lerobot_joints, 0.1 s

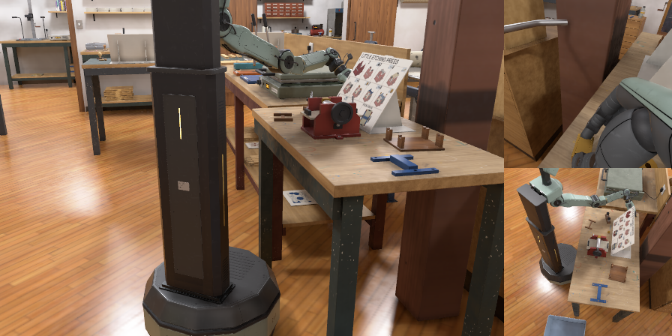R joints 24 60 36 -45 -86 120, 739 -470 921, 35 -35 -87, -71 -71 0, 10, tips 19 34 149, 22 73 150, 9 54 77, -14 50 69. Torso joints 565. Base. Camera -1486 -824 1300, 87 37 -32, 39 -92 0
{"j1.pos": 23.9, "j2.pos": 60.0, "j3.pos": 36.4, "j4.pos": -45.1, "j5.pos": -85.6, "j6.pos": 120.4, "grip.pos": 9, "thumb_x.pos": 19.3, "thumb_y.pos": 34.2, "thumb_z.pos": 148.7, "index_x.pos": 21.6, "index_y.pos": 72.9, "index_z.pos": 150.1, "middle_x.pos": 8.5, "middle_y.pos": 53.9, "middle_z.pos": 77.1, "ring_x.pos": -13.5, "ring_y.pos": 50.0, "ring_z.pos": 68.9, "t1.pos": 564.8, "forward.pos": 0.0, "left.pos": 0.0, "turn_left.pos": 0.0}

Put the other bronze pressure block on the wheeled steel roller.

{"j1.pos": 23.9, "j2.pos": 60.0, "j3.pos": 36.9, "j4.pos": -45.1, "j5.pos": -85.9, "j6.pos": 120.1, "grip.pos": 0, "thumb_x.pos": 20.4, "thumb_y.pos": 41.6, "thumb_z.pos": 146.5, "index_x.pos": 22.5, "index_y.pos": 66.1, "index_z.pos": 148.1, "middle_x.pos": 8.5, "middle_y.pos": 53.9, "middle_z.pos": 76.9, "ring_x.pos": -13.5, "ring_y.pos": 51.2, "ring_z.pos": 68.1, "t1.pos": 584.0, "forward.pos": -0.3, "left.pos": 0.0, "turn_left.pos": 0.0}
